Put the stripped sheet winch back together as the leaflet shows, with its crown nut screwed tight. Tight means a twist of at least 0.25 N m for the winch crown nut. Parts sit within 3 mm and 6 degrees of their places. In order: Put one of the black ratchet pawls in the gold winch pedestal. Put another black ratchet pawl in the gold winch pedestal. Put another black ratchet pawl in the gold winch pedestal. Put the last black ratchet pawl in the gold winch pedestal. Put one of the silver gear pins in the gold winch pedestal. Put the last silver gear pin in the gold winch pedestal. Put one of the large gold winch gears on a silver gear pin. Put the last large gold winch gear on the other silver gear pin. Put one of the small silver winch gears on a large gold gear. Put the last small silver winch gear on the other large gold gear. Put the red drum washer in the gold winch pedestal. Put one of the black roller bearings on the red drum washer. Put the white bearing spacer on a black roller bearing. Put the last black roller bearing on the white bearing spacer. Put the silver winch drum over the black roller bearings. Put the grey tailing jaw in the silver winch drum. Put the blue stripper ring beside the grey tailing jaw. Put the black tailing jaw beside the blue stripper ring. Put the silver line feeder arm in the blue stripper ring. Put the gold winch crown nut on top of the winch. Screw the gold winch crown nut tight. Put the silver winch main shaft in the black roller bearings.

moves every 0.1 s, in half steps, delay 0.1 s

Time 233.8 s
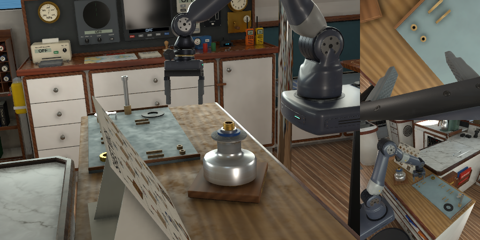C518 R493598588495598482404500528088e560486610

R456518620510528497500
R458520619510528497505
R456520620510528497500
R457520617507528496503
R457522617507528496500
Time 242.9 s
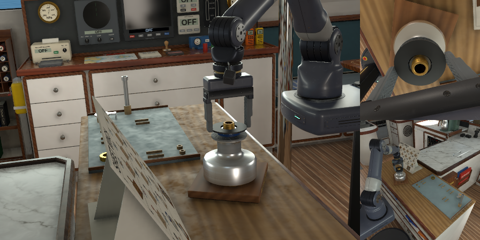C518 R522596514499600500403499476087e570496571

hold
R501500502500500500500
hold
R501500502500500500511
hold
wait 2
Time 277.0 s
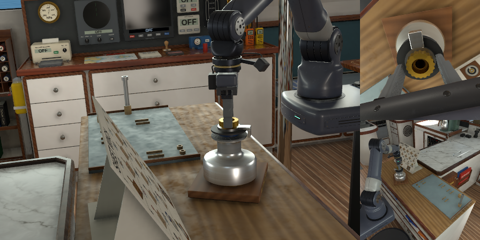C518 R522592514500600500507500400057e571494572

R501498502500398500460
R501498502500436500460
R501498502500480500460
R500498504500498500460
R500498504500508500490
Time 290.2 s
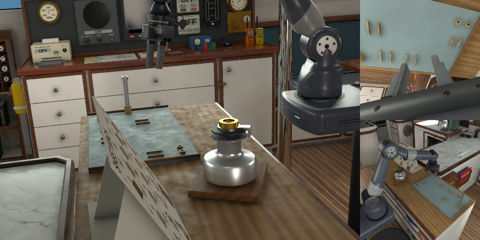C518 R470573614481597486559500419042e560486620

R444504610498528508500
R446506609498528508500
R444508610498528508500
R444508610498526508500
R445510608498526508500
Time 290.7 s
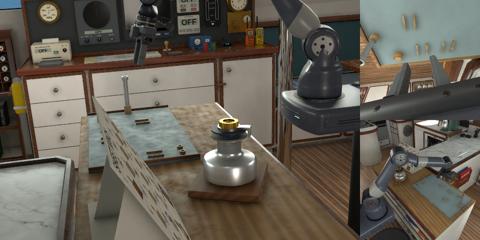C518 R452576648471595489533500406037e550495633

R447512607499524507500
R447516604500520504500
R450520600500514504500
R462530577500508504500
R476536552
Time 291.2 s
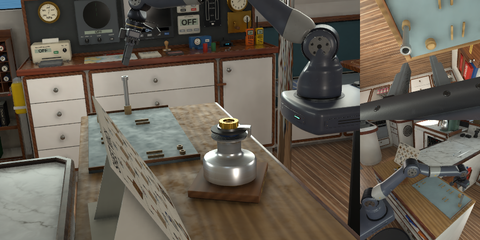C518 R440581672467594493520500402037e538513646

R489524522
R498506505
hold
hold
hold
hold
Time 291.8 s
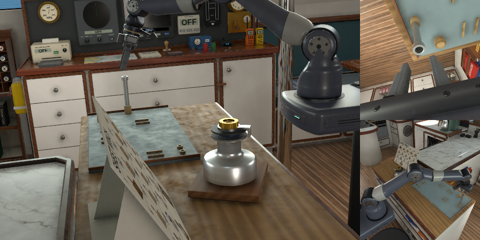C518 R438585675466594493520500402037e536517648

R503498496
R504496495
hold
hold
hold
R504522500
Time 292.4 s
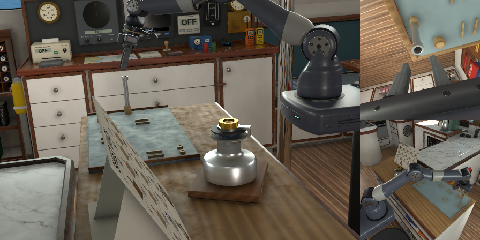C518 R439584675466594493520500402037e537516648

R506542499
R504542500
R503526501
R503512501
hold
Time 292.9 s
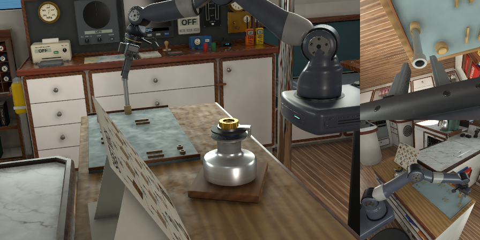C518 R439593675466594493520500402037e536518648

R504498498
R504498498500500500463
hold
hold
hold
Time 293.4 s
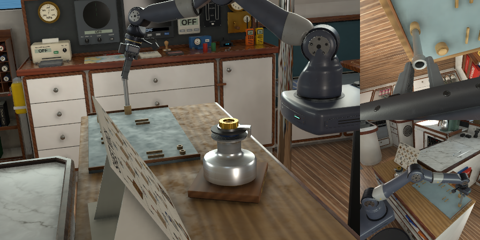C518 R439593675466594493520500402025e536518648

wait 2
R502470499
R504438498
R510408485
R520402466500498500500
R534416436500494500500
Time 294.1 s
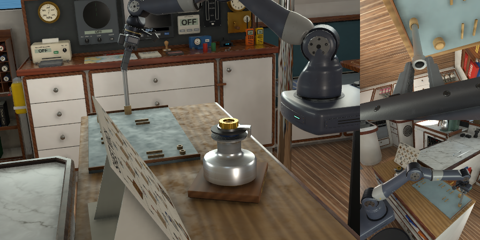C518 R441577671466594493521500402024e540510645

R545438412500488500500
R551448397500482500500
R556456394500480500500
R556464394498478501500
R556468394498476501500
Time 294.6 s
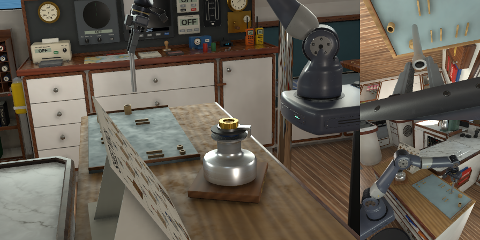C518 R455564644467594488536500407024e555491632

R556470394500474500500
R557472391500476500500
R556476394499476498500
R557476391499476498500
R557476391500476500500
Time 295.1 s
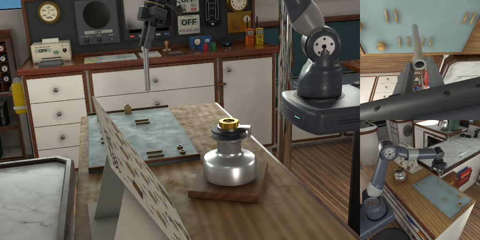C518 R468558617471594481555500416024e569481621

R557478391500474500500
R556480394498474501500
R556482394498476501500
R557482391500476500500
R559482391499476498500
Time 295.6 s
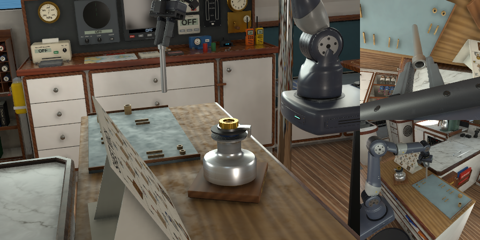C518 R484553587476594475573501431024e580477613

R558484393499476498500
R556484394500476500500
R557486391498476501500
R557486391497476499500
R556488394499476498500
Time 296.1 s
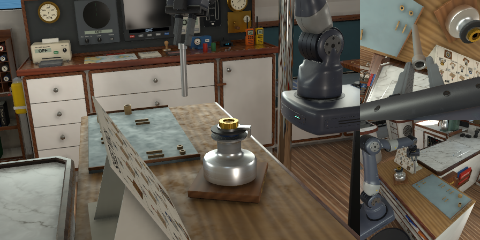C518 R499549557482594470586501449024e586475607

R557490391500476500500
R555492392498478501500
R557494391498478501500
R555500397500484500500
R549506407499490498500
